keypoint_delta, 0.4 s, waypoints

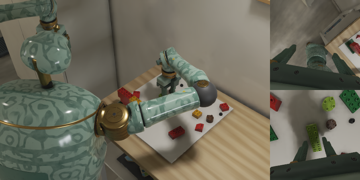R 113 1010 1073, 0 100 0, 75 0 66, 43. L -374 786 1132, 0 100 0, 97 0 -25, 110. Base. Camera 1822, -3 67 74, 100 4 0

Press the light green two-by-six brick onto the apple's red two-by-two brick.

R500526499499499500499499500 L500500500 B500500500
